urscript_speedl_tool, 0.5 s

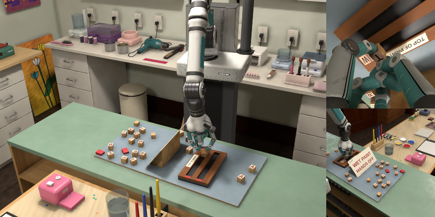R 128 850 1284, 12 99 -6, -89 13 43, 18, tips 0 -25 147, -14 4 119, 7 11 148, -7 11 148, 20 7 92. Base. Camera 927, -2 46 89, 100 4 0

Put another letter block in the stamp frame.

speedl(in_tool([0.003, 0.012, 0.003, 0.00, 0.01, 0.05]), a=5)
rq_move(250)
set_thumb([0.000, 0.000, 0.000])
set_index([0.000, 0.000, 0.000])
set_middle([0.000, 0.000, 0.000])
set_ring([0.000, 0.000, 0.000])
set_little([0.000, 0.000, 0.000])
set_base([0.000, 0.000, 0.000])
